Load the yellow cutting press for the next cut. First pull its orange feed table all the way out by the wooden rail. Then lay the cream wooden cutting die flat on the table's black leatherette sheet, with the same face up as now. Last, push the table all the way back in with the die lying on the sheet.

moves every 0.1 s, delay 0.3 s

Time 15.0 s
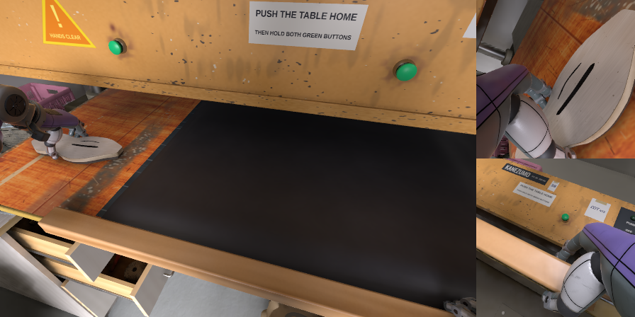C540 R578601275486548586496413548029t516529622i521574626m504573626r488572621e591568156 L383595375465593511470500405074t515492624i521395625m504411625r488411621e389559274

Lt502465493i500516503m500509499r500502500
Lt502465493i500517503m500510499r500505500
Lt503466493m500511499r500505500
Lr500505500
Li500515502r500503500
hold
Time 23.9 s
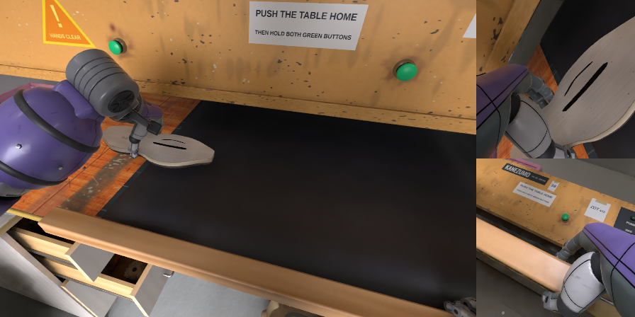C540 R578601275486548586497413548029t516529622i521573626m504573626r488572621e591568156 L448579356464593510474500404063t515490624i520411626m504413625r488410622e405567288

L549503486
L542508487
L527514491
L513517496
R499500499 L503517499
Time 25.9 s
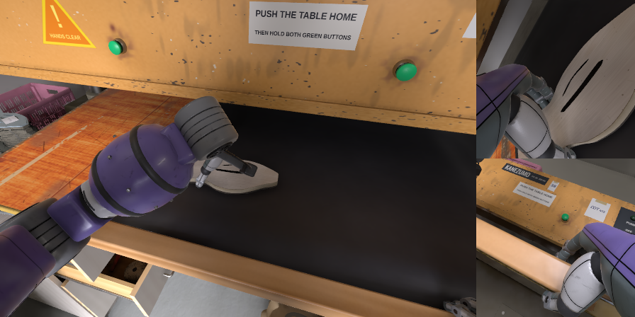C540 R578601275486548586497413548029t516529622i521573626m504573626r488572621e591568156 L481591347464593511473501404067t515492624i521410626m505410625r486411621e428577295

Lt500510500i500493500m500494500r501493500
Lt500504500i500497499m500498500r501498500
Li500500499m500502500r501503500
Li500503499
Li500503500
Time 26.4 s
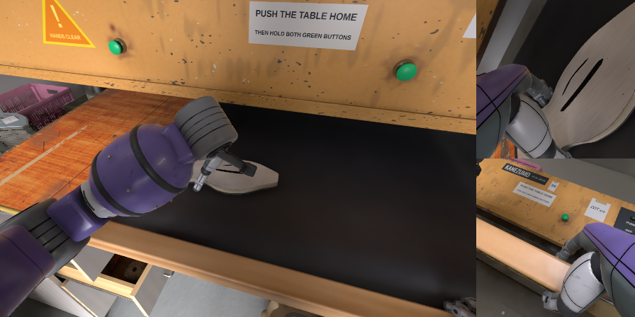C540 R578601275486548586497413548029t516529622i521573626m504573626r488572621e591568156 L481591347464593510473500404085t515502625i521402626m504403625r487401621e428577295

Li500502500
L500498500
L500491500
L500482500
L500471499e505485512
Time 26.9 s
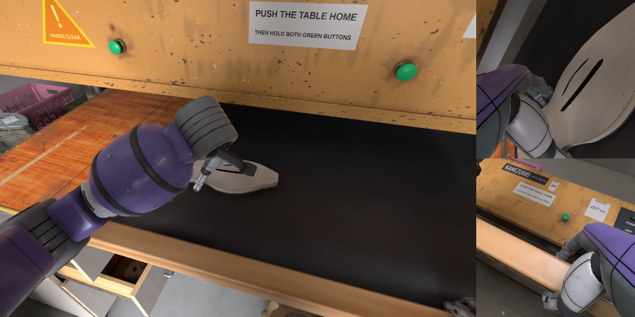C540 R578601275486548586497413548029t516529622i521573626m504573626r488572621e591568156 L481591347464593510473500404085t515503624i521404626m504404625r488403621e428577295

L500465499e504478515
L500475500e502482511
L500491500
hold
L499500500
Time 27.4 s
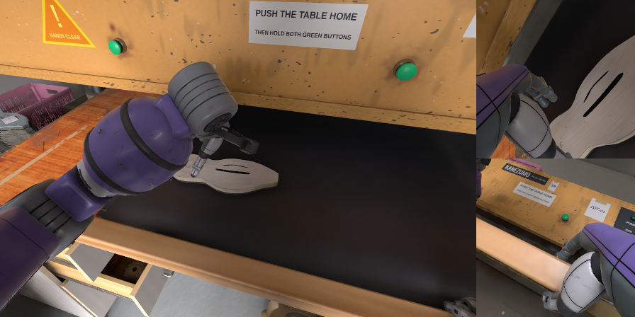C540 R578601275486548586497413548029t516529622i521573626m504573626r488572621e591568156 L481578347464593510473501404085t515503624i521404626m504404625r488403621e429572299

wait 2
R501500504 L492484496499500497500e486481505
R503501511 L483469491498500494500e471466506
R506502522r500496499 L473466489497500489500e457465497
R509503533 L469477489495500484500e450474484
R513503544t501526492r500497500 L465482490494500481500e440475472
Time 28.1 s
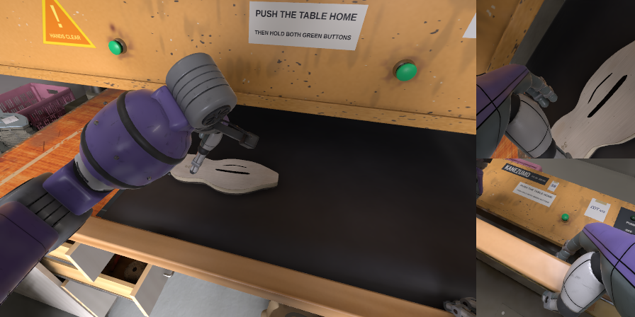C540 R578601275485548586497412548029t516528622i521573626m504572626r488572621e591568156 L480576346465593510473500404085t515503625i521404626m504404625r488403621e428567301

R515504553 L463485489494500482500e441474465
R517503558 L471488491495500486500e456480468
R518503560r500497500 L481492494497500490500
R518503560 L491496499
R517503559
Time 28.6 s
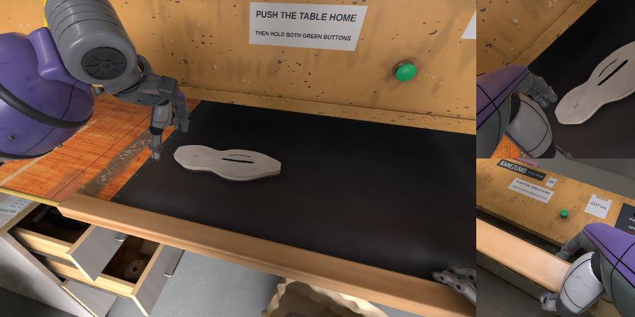C540 R582601290485545588497411546028t518527622i521570625m504570625r488570621e595577168 L465563340491600503473500404085t515503625i521404626m504404625r488403621e402552292

R517503558 L501501502499500500500
R517503558 L501501502
R517503558
R517503558
R517503558
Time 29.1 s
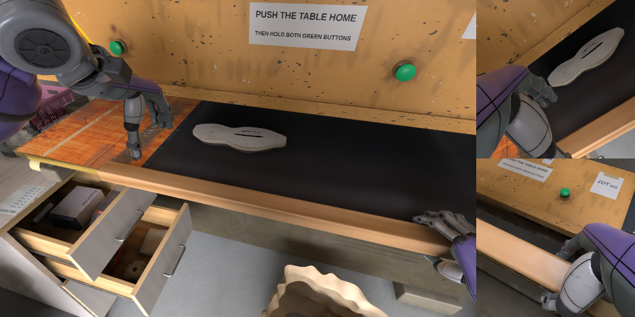C540 R589601317485545588497411545028t518527622i521571625m504571625r488570621e601585193 L460561337500600500473500404085t515503625i521404626m504404625r488403621e394549285

R517503557
R515503551
R513503543
R510503532
R507502523e503485525
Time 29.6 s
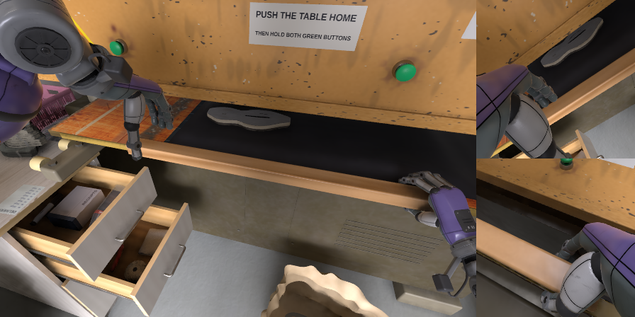C540 R596601341485545588497411545028t518528622i521571625m504571625r488570621e603584220 L460560337500600500473500404085t515503625i521404626m504404625r488403621e394549286

R505502515e504486516
R504502510
R503502507
hold
hold
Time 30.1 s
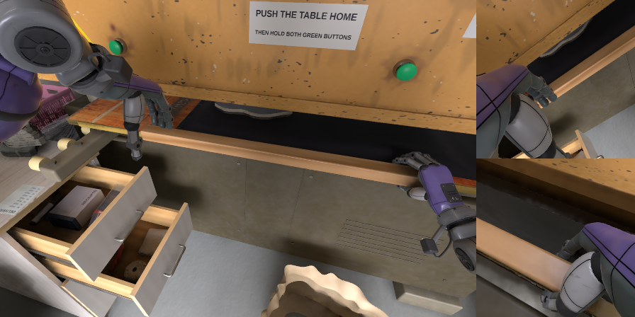C540 R601601358485545588497411545028t517528622i521571626m504571625r488571621e602579236 L460560337500600500473500404085t515503625i521404626m504404625r488403621e394549285

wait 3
L501501501
L501502502
hold
hold
L500500501
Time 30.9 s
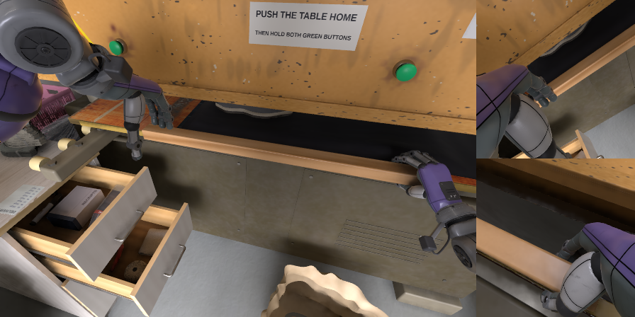C540 R601601359485545588497411545028t517528622i521571626m504571625r488571621e601579238 L460561337500600500473500404085t515503625i521404626m504404625r488403621e394549285

hold
R502502504
R502502506
R503502509
R503502510e504488510
R504502511e505487510
R504502511
R503502510
